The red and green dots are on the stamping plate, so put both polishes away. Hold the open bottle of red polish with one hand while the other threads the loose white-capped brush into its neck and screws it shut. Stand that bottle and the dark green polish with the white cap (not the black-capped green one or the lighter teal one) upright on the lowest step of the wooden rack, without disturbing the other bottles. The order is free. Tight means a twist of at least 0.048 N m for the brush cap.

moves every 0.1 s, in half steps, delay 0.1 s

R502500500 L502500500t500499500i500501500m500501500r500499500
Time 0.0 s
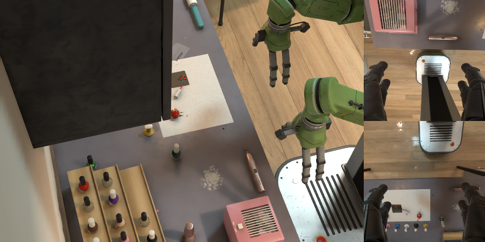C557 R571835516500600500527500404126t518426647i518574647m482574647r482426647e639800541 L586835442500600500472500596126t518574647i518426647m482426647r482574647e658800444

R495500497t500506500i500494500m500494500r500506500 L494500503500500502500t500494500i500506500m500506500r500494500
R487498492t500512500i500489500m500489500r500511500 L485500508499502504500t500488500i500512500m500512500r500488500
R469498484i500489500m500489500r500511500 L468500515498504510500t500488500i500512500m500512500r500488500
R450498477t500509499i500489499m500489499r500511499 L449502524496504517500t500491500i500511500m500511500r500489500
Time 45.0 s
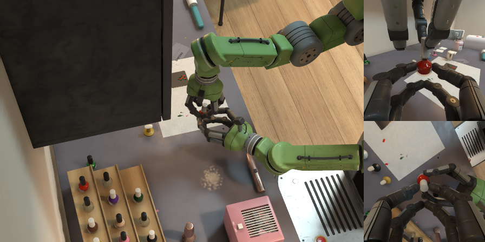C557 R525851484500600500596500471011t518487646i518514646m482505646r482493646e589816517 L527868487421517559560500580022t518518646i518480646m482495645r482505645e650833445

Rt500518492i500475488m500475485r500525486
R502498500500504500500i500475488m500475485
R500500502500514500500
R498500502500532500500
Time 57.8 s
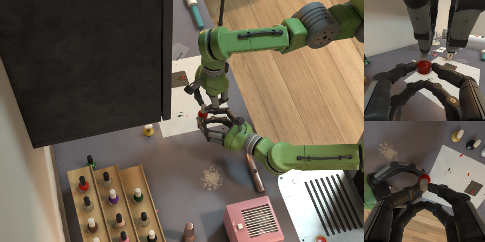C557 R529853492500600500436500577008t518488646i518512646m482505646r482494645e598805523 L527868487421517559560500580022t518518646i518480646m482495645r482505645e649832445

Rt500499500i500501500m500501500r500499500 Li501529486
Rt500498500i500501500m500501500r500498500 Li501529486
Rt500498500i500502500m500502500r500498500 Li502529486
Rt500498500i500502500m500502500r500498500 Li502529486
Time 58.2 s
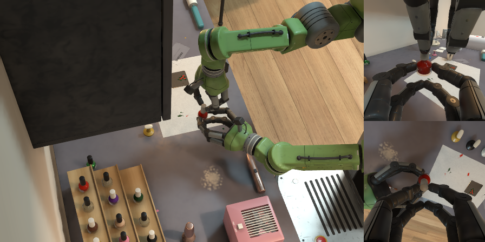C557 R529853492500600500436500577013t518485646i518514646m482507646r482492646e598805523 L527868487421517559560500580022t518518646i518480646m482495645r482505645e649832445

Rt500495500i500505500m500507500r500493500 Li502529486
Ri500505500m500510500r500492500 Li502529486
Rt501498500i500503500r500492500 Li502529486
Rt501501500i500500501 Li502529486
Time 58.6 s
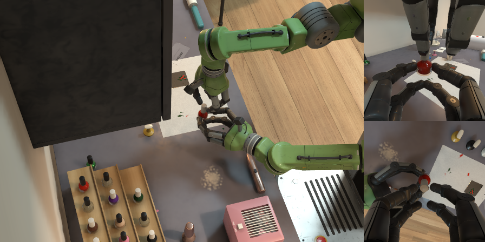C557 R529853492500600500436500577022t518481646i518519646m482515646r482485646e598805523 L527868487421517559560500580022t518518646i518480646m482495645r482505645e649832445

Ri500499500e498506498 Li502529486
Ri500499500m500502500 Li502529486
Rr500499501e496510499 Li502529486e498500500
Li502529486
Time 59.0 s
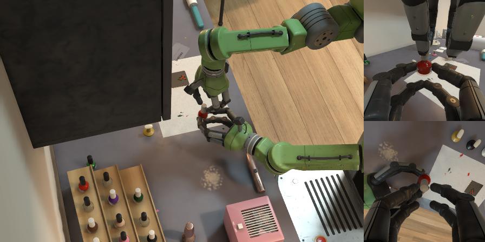C557 R529853492500600500436500577020t519482646i518518647m482518646r482482646e598806523 L527868487421517559560500580022t518518646i518480646m482495645r482505645e650832445

Li502529486
Li502529486
Li502529486
Rt500503500i500497500m500498500r500504499 Li502529486
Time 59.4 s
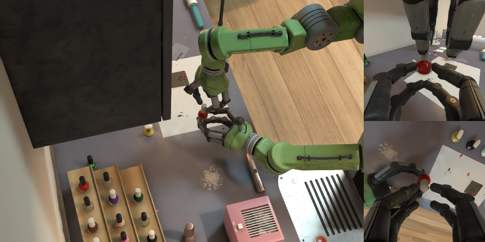C557 R529853492500600500436500577020t519482646i518518646m482518646r482482647e598806523 L527868487421517559560500580022t518518646i518480646m482495645r482505645e650832445

Rt500505500i500495500m500496500r500506499 Li502529486
Rr500505500 Li502529486
R502498500t500505500i500495500m500496500r500504500 Li502529486
Rt500499500i500499500m500496500r500504500 Li502529486
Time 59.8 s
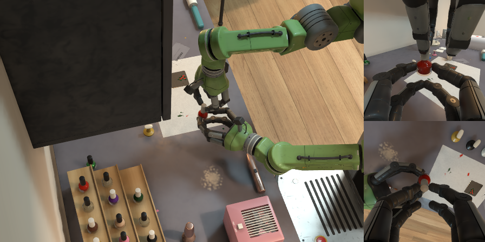C557 R529853492500600500436500577013t519486647i518515647m482515646r482487647e598806523 L527868487421517559560500580022t518518646i518480646m482495645r482505645e650832445

Rt500499500m500496501r500505500 Li502529486
Ri500500499m500496500r500505500 Li502529486
Rm500495500r500505500 Li502529486
Rm500495500r500505500 Li502529486
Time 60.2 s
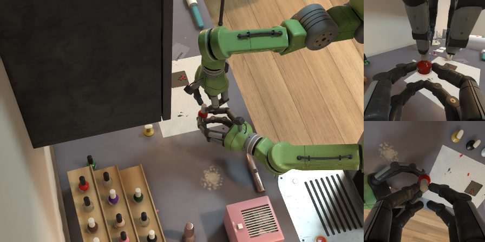C557 R529853492500600500436500577014t519485647i518515647m482510647r482492647e598806523 L527868487421517559560500580022t518518646i518480646m482495645r482505645e650832445

Rm500495500r500504500 Li502529486
Rt500502500i500499500m500499500r500501500 Li502529486
Rt500510496i500487495m500488494r500512494 Li502529486
Rt500517492i500476489m500478487r500522487 Li502529486
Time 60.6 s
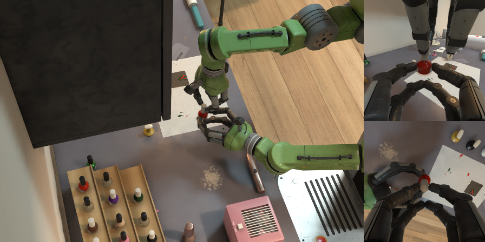C557 R529853492500600500436500577012t519487647i518514646m482507647r482494647e598806523 L527868487421517559560500580022t518518646i518480646m482495645r482505645e650832445

Rt500521489i500471484m500472482r500528482 Li502529486
R502498500500502500500t500520490i500472485m500473483r500527483 Li502529486
R502498500500506500500 Li502529486
R504498497500514500500t500519491m500474485 Li502529486
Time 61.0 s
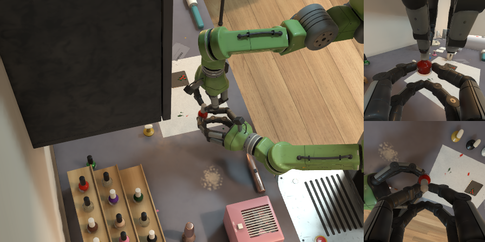C557 R529853492500600500437500578009t519488646i518513646m482506645r482496645e598806523 L527868487421517559560500580022t518518646i518480646m482495645r482505645e650832445

R504498497500524500500 Li502529486
R505498495500534500500 Li502529486
R505498493500542502500 Li502529486
R505498493500546502500 Li502529486
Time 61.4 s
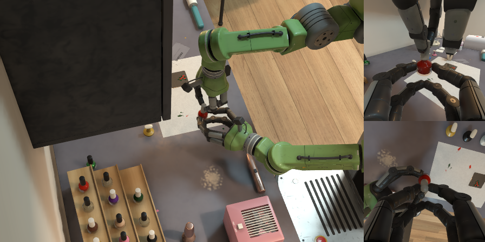C557 R530853491500600500456500590008t518488646i518513646m482506645r482496645e598805523 L527868487421517559560500580022t518518646i518480646m482495645r482505645e649832445

R505498493500546500500 Li502529486
R503498495500540500500 Li502529486
R503498495500528500500 Li502529486
R502498498500516500500 Li502529486
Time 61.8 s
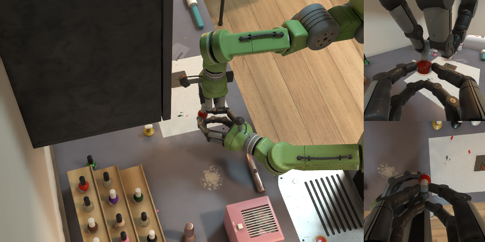C557 R530853490500600500483500599008t518489646i518513646m482506645r482496645e598805522 L527868487421517559560500580022t518518646i518480646m482495645r482505645e649832445

R502498500500508500500 Li502529486
Li502529486
Li502529486
Li502529486
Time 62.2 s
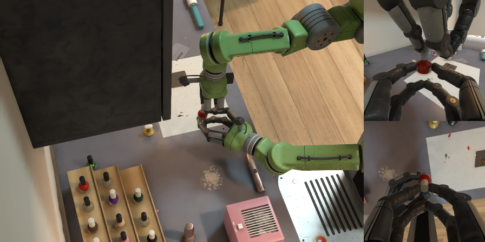C557 R530853490500600500486500599008t517489646i518513646m482506645r482496645e598805522 L527868487421517560560500580022t518518646i518480646m482495645r482505645e649832445

Rt501513494i499480491m500481490r500519490 Li502529486
Rt500504499i500494498m500494498r500506498 Li502529486
Rt500499500i500501500m500501500r500499500 Li502529486
Rt500499500i500501500m500501500r500499500 Li502529486
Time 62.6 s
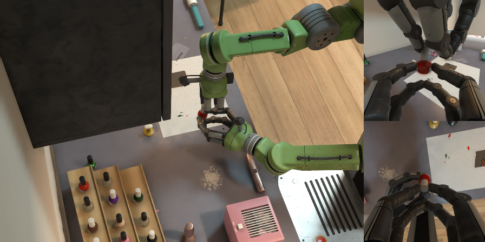C557 R530853490500600500486500599011t517487647i518514646m482507646r482495646e598805522 L527868487421517559560500580022t518518646i518480646m482495645r482505645e649832445

Rt500498499i500502499m500502499r500498499 Li502529486
Rt500498499i500502499m500502499r500498499 Li502529486
Rt501494500i500506500m500508500r500492500 Li502529486
Rt501492501i500508501m500511501r500487501 Li502529486
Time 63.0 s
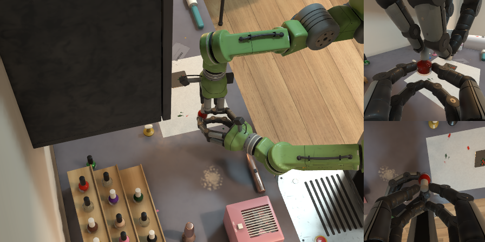C557 R530853490500600500486500599017t517484646i518517645m482510645r482492645e598805522 L527868487421517559560500580022t518518646i518481646m482495645r482505645e650832445

Rt501495501i500506501m500510501r500488501 Li502529486
Ri500502501m500507501 Li502529486
R502498500i500499500r500496500 Li502529486
R502492500500500502500 Li502529486
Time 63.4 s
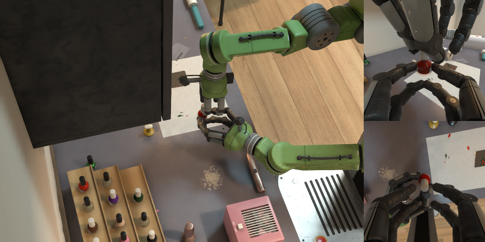C557 R530853490500600500486500599027t518479647i518522647m482520647r482480646e598805522 L527868487421517559560500580022t518518646i518481646m482495645r482505645e650832445

R500488500499496504500i500499500 Li502529486
R496482499496488515500 Li502529486
R491480497494480525500 Li502529486
R485482494490468538500 Li502529486
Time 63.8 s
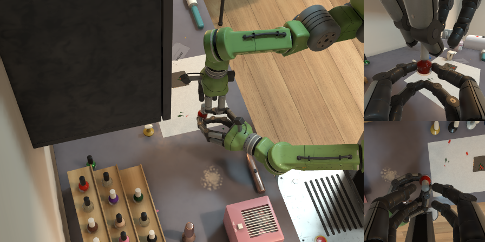C557 R528850489490600497479501598026t518479647i518521647m482521647r482479646e601809523 L527868487421517559560500580022t518518646i518481646m482495645r482505645e650832445

R481488495485462549500 Li502529486
R486496498479462558500 Li502529486
R492502501475470560500 Li502529486
R499510504473482559500 Li502529486
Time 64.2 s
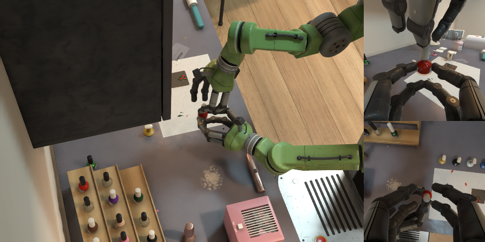C557 R524848488461590480456501590026t518479647i518521647m482521647r482479646e611820528 L527868487421517559560500580022t518518646i518481646m482495645r482505645e650832445

R505516505472490555500 Li502529486
R507514505478496542500 Li502529486
R507510503486500528500 Li502529486
R504504501492500513500 Li502529486
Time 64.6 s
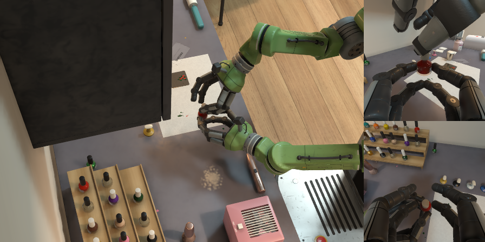C557 R524850488435566463450500587026t518479647i518521647m482521647r482479646e632835538 L527868488421517559560500580022t518518646i518481646m482495645r482505645e649832445

R502502500497500505500 Li502529486
Li502529486
R502500500 Li502529486
Li502529486
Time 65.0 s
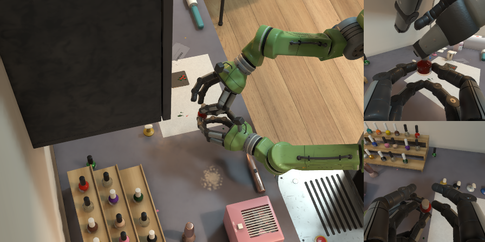C557 R524850488434565462450500587026t518479647i518521647m482521647r482479646e633835539 L527868487421517559560500580022t518518646i518481646m482495645r482505645e649832445

R500498502 Li502529486
Rt500504500i500497500m500496500r500503500 Li502529486
Rt500505500i500495500m500495500r500504500 Li502529486
Rt500505500m500495500r500504500 Li502529486
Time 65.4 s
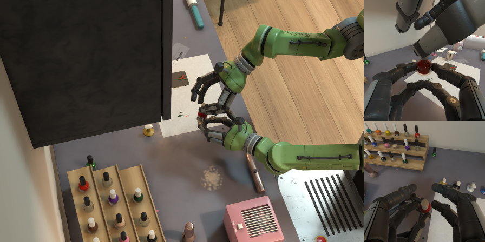C557 R524850488434565462450500587021t518482647i518519647m482518647r482481646e633835539 L527868487421517559560500580022t518518646i518481646m482495645r482505645e649832445

Rt500505500i500495500m500495500r500504500 Li502529486
Rt500505500i500495500m500495500r500504500 Li502529486
Rt500505500i500495500m500495500r500504500 Li502529486
Rt500505500i500495500m500494500r500505500 Li502529486
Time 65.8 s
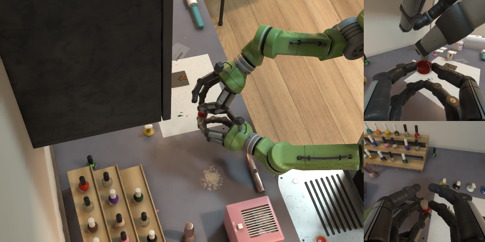C557 R524850488434565462450500587009t518488647i518513647m482514647r482485647e633835539 L527868487421517559560500580022t518518646i518481646m482495645r482505645e649832445

Rt500505500i500495500m500500499r500499500 Li502529486
Rt500505500i500495500m500500499r500499500 Li502529486
Rt500505500i500495500 Li502529486
Ri500495500 Li502529486
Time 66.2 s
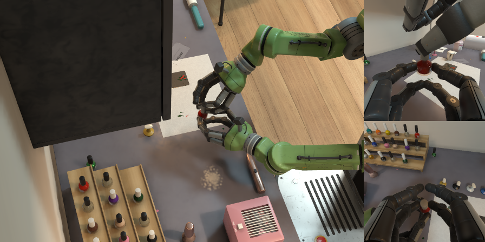C557 R524850488434565462450500587000t518494647i518508647m482514647r482484647e633835539 L527868487421517559560500580022t518518646i518481646m482495645r482505645e649832445

Rt500503498i500496498m500494498r500506498 Li502529486
Rt500508496i500488494m500486495r500514495 Li502529486
Rt500502498i500496497m500494498r500506498 Li502529486
Li502529486
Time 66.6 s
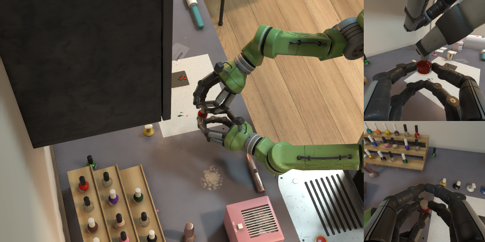C557 R524850488434565462450500587000t518495646i518507646m482512646r482486646e633835539 L527868487421517559560500580022t518518646i518481646m482495645r482505645e649832445

Lt500487495i502521491m500519490r500481490
Lt500496499i501506498m500506498r500494498
Lt500501500i500499500m500499500r500501500
Lt500501500i500499500m500499500r500501500
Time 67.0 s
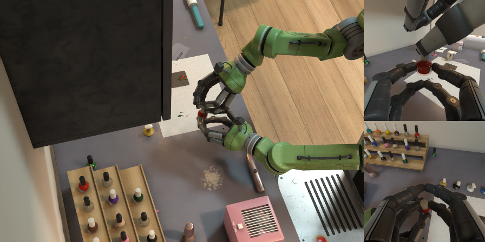C557 R524850488434565462450500587000t518494646i518507646m482513647r482486646e633835539 L527868487421517559560500580024t518519646i518479646m482494646r482506646e649832445

Lt500502500i500499500m500498500r500502500
Lt500502500i500498500
Lt500506500i500494500m500492500r500508500
Lt500512500i500488500m500480500r500520500
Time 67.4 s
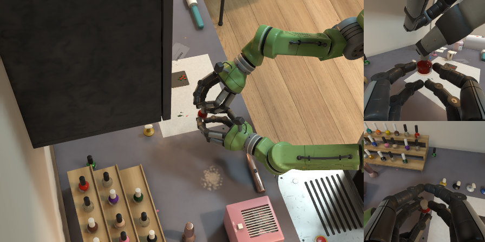C557 R524850488434565462450500587000t518494646i518507646m482513647r482486646e633835539 L527868487421517559560500580030t518523646i518477646m482491646r482509646e649832445

Lt500510500m500480500r500521500
Lt500505500i500494500m500484500
Lt500499500i500500501r500508500
Li500503500
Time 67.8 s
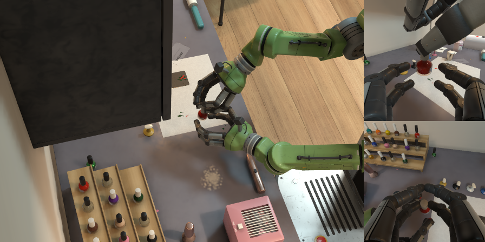C557 R524850488434565462450500587000t518494646i518507646m482513647r482486646e633835539 L527868487421517559560500580048t518531647i518467646m482471646r482529646e649832445

Ri500497499 L504498499
L509496495
R502494500 L518494487
R502490500 L528492473498500498500
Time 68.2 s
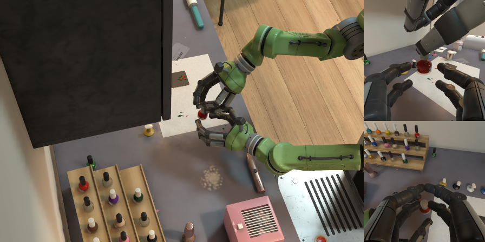C557 R524850488434565462450500587000t518494646i518507646m482513647r482486646e633835539 L529868486421517559560500580044t518530647i518470646m482470646r482530646e651832445

R500486500 L536488460497498496500
R495486495 L534480442493494491500e546486497
R486488488e491500495 L525476427487488484500e540480498
R470492474 L509470412484482474500
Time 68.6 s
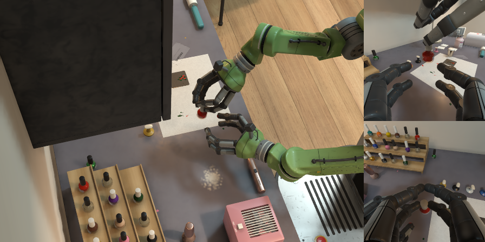C557 R523848487434564462450500587000t518494646i518507646m482513647r482486646e631834538 L536864475420526554556500583044t518530647i518470646m482470646r482530646e660828444

R454496463 L497468401481480469500e508472501
R442500450 L492466396480478465500
R435504445 L492468394480476463500
R430508442 L491464400482476464500
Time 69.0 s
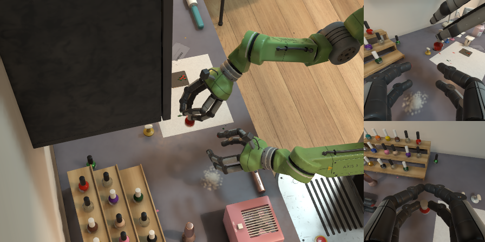C557 R511848478434565462450500587000t518494646i518507646m482513647r482486646e618834532 L535859453422550538544499590044t518530647i518470646m482470646r482530646e659825444

R430518440 L493472414485480468500
R428524440 L497478438488484477500
R428530438 L498484460492490485500
R428534438 L499490480
